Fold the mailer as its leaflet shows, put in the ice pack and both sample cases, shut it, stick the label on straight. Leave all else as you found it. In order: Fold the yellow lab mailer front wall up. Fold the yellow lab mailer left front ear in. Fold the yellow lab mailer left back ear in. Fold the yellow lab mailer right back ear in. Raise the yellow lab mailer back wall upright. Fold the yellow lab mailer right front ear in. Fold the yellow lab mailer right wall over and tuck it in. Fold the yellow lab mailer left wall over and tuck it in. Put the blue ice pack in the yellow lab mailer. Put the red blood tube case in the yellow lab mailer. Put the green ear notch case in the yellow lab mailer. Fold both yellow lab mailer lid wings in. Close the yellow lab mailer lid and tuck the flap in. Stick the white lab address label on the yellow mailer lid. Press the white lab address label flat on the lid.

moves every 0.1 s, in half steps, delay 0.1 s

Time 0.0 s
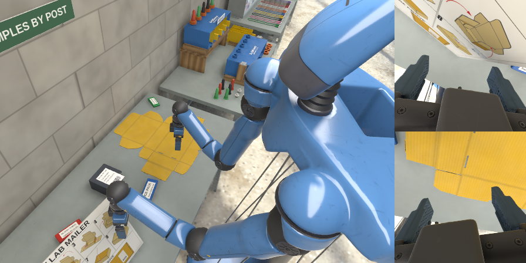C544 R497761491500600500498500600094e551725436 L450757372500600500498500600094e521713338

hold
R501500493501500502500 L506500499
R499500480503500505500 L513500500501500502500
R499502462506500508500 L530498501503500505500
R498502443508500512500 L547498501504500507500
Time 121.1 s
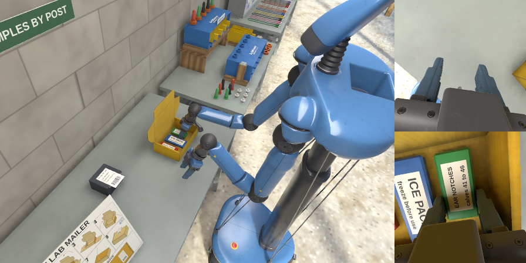C544 R503799543475596511542500591049e596742520 L506764444459591494480498598052e591751414

hold
hold
hold
hold
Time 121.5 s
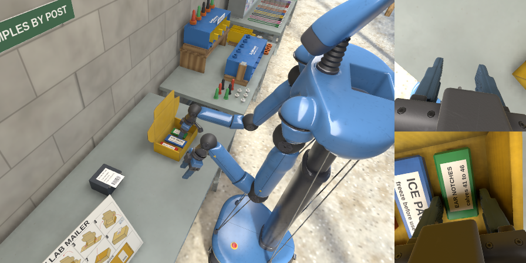C544 R503799543475596511542500591058e596742520 L506764444459591494480498598052e591751414

hold
hold
R501488498 L493496508502510501478
R501476498 L481492518503520503500
R503460500 L464486532505538504500
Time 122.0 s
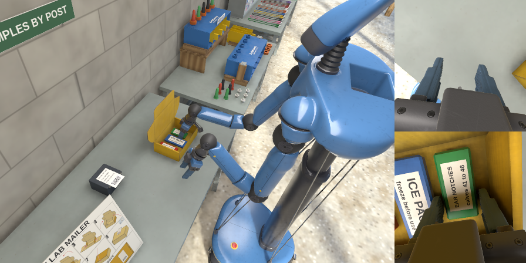C544 R503798543475596511542500591057e596742520 L506763445458591495483497598052e590751414

R503444500 L452482546506554505500
R505428504499494502500 L441478558508568507500
R508420509498486506473 L433474567509578508500
R511418523496472510500 L432470568511582509500
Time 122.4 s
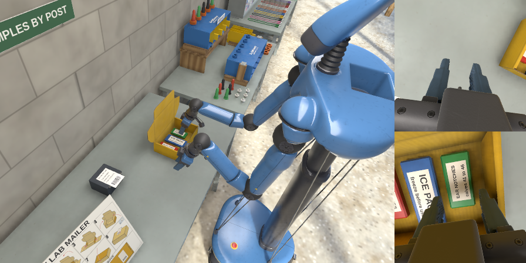C544 R504786543474596510540501592057e596742520 L496760454457589516521493597030e582750417

R514422539494458516500 L433470567511582509500
R515428559493446520500 L436472566511582509500
R513434573491438522500 L438472568509582508500
R507440586494434522500 L438470565509582508500
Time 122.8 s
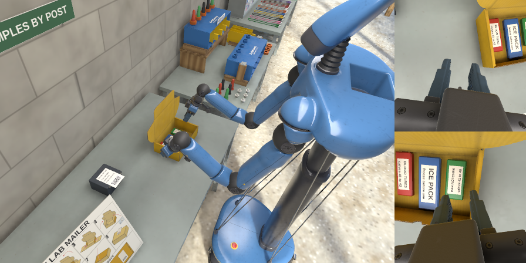C544 R507769552462593497511508599030e599743526 L481754469471584545575490566030e563745422

R499450592494434522500 L439470563511580509500
R493458584494438519500 L443474556509574508500
R488460572497442516500 L448476550509570508500
R482462556500446516500 L456478544508562507500
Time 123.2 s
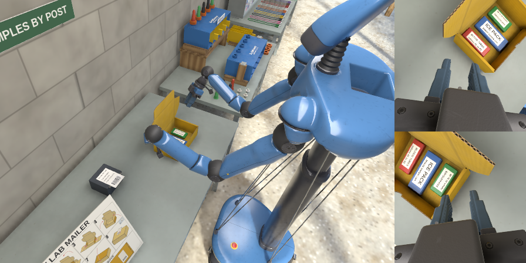C544 R507758570456585472462511592030e593735542 L467748482499580560599493511030e539730427

R477462541498446514500 L463482536505554507500
R475462529498446514500 L468484530505546507500
R471460517498448514500 L475488523505534504500
R469462508498450511500 L484492515503524503500
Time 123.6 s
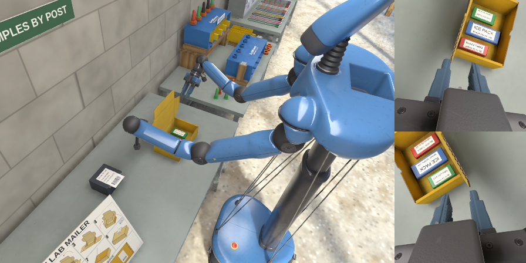C544 R502749580463580452427506568030e582720557 L458743491522577560595498469030e521709433

R476470500498462509500 L492496506500512503500
R486480495500476506500
R495490496500488503500 L501500498500500500500
hold
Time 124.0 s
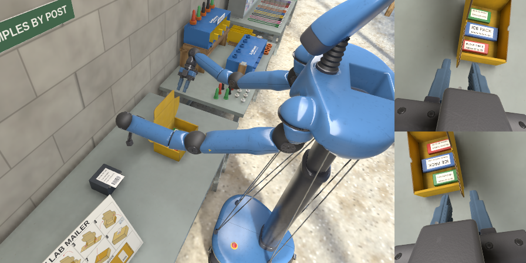C544 R496743581473576442410501543030e573704564 L455743493527577558591500458030e516700435

hold
R500502500
hold
hold
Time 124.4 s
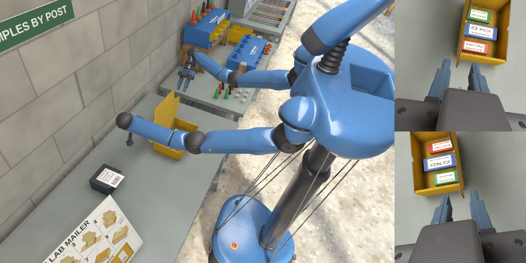C544 R496743581473576441409501542030e573703564 L456742493527576558591500458030e516699435

L501500498
R501500498
hold
hold
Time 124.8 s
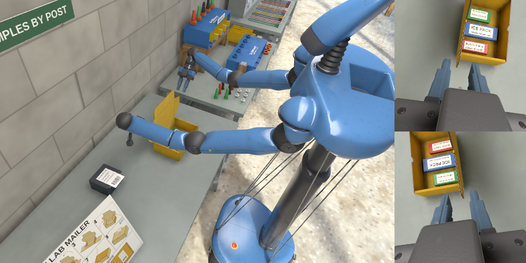C544 R496743581473576441409501542030e573703564 L456743493527577558591500458030e516700435

hold
R496522475512502495500 L513524519488502505500
R491544452526504488496 L524546537475504513496
R490550454533502484500 L522552538467502516500
R490544469536500484500 L514544526466500518500
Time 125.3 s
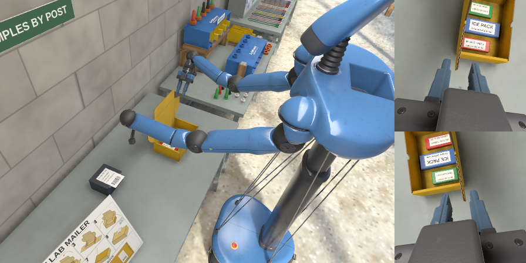C544 R495748576476583449410501543030e573710558 L458748497525583551590499457030e519702440

R493532483529500485500 L508532515471500515496
R498518493521502489496 L505520507477498511500
R503506497515518492496 L506506500483482507496
R508502494511536494496 L511502496489464504500
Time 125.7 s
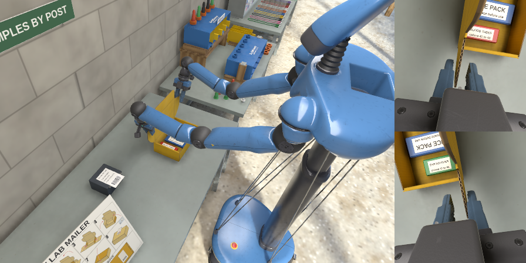C544 R494755572485594468410501544024e570713550 L460755501515594531590500457022e523703447

R516500488507562495496 L519500493495438503496
R523498480501586498496 L528498493499414502500
R522498472500596500496 L537498498500402500496
R519498466500600500496 L537498506500400500500
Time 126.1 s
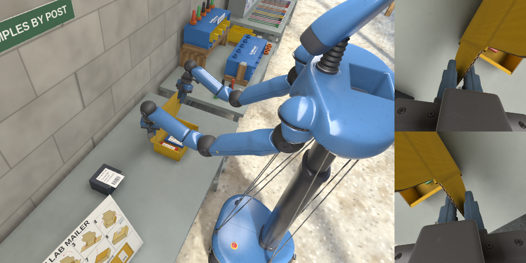C544 R497755569477596482439500579016e577724543 L464756500500596529600500501015e533717445

R512500465500600500500 L535498515500400500497
R505500464499600502497 L534500519500400500500
R498502463500596503500 L528500522503404503497
R496504465502588507497 L526502522506412505500
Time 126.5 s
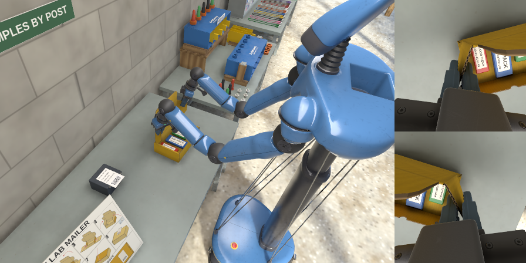C544 R500755562471596503510500600012e584733533 L471755502479596521572501569009e545727447

R505508467504570517500 L526508515512430513500
R515516471509552529500 L533514505517448523500
R529528473515532543497 L542526494524468537500
R540538476520516553500 L546538487529486549500
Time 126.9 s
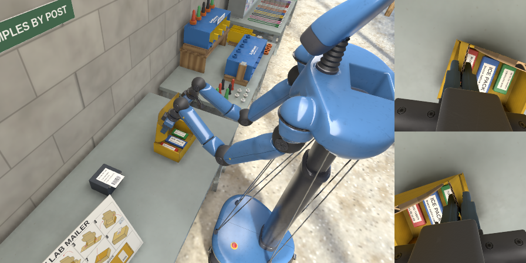C544 R501757555465591523559502581009e591739523 L477757505460591513526498597007e555734448

R543546482525504557500 L544546480529496555500
R539552486528498556500 L537550479528502556500
R532554491529496552500 L527550481525506554500
R525552496527496545500 L519548485520506550500
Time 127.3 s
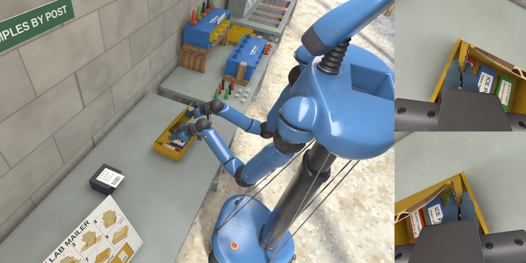C544 R509765550434564540560513579007e624750514 L487766502427564526523487596007e580748428

R518542497521494534500 L512538489512506537500
R511532499514496520500 L508528494509506524500
R506520500505498510500 L503514497505502512500
hold
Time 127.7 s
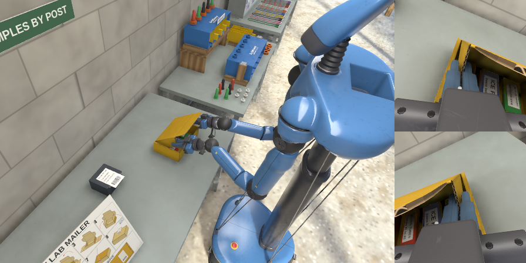C544 R513773549419536546553515583007e640750511 L490773500414537535532485594007e591750417

hold
L498500496501500498517
L495498493
hold
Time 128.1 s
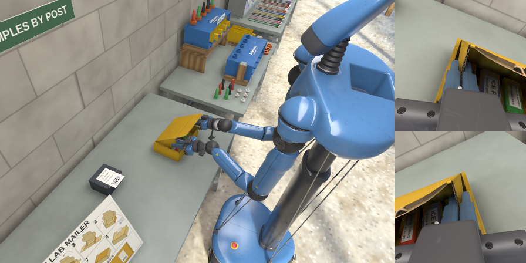C544 R514773548418534545553515584007e641750511 L490774499413535535532485594007e591751416

R502506504 L498498496
L510496495
L518492492
L536484486496504502500
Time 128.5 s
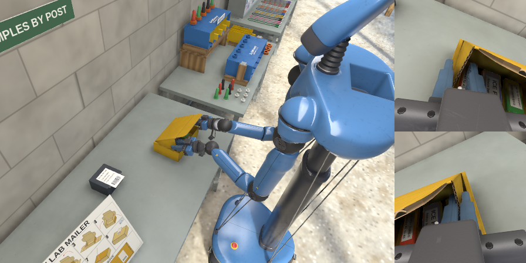C544 R514773548418535545553515584007e641750511 L491774498413536535532485594024e592751415

L554476481490510502496
L571462480479522503500
L581450484466532505500
L577442491457540507500
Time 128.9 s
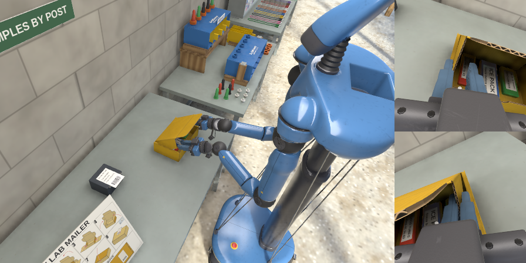C544 R514774549418535545553515584007e641750511 L502768494416538540540493591024e598751406

L568438499451548507500
L550432507449550506496
L529430515449552506500
L510430528449552506496
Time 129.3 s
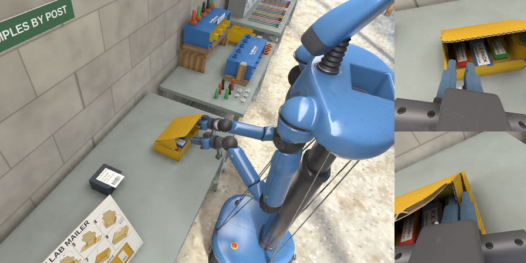C544 R514774549418535545553515584007e641750511 L517754493429550550567525570016e602750401

L493432539451550505500
L481442552454550504497
L476454564455548506500
L482474575456546504497
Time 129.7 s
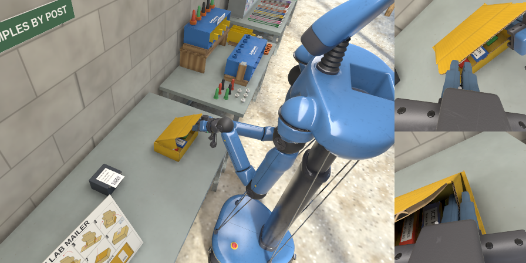C544 R514774549418535545553515584007e641750511 L517740501448567553585546526007e587750421

L491490586459544504500
L501508589463540505500
L511520587468536503500
L519528575475528502500
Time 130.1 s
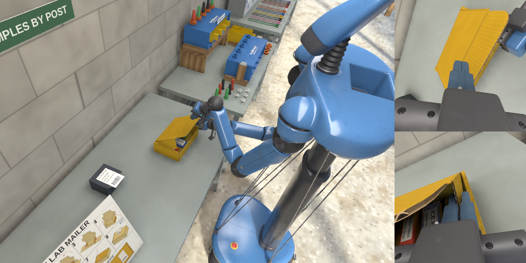C544 R514774549418535546553515584007e641750511 L514738519461581545585550482000e572742443

L521530558483520501500
L515524534492512501500
L508516518
L505508507
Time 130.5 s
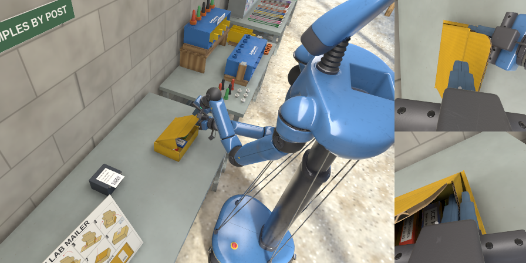C544 R514774549418535545553515584007e641750511 L518744532468587538580547462000e570737453

hold
hold
hold
L508514497
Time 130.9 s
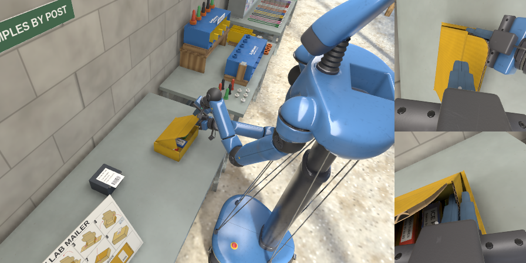C544 R514774549418535545553515584007e641750511 L518745533468586539580547462000e571737453

R500502500500500500517 L515524492
R502502504 L512516492
R502500507 L504504498
hold
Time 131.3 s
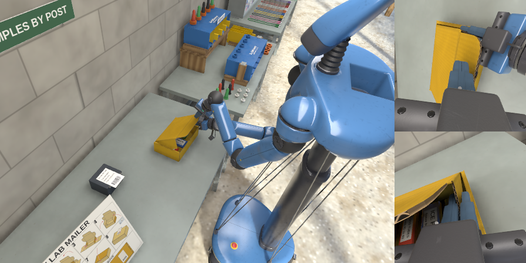C544 R514774549418535546553515584011e641750511 L521748532468586539580547462000e573739450

R502498501
R508496497
R519492490500500497500
R531488480502496494500
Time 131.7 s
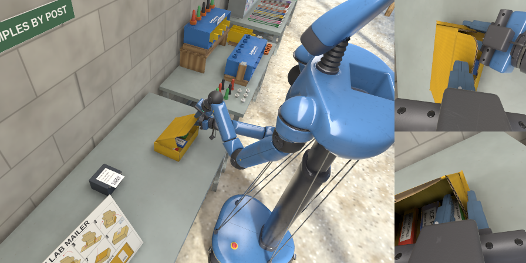C544 R516774549418535546553515584024e642750511 L521748532468587539580547462000e573739450

R539486473506492490540
R543490469513484477540
R542496468516474464540
R535502472518466452540
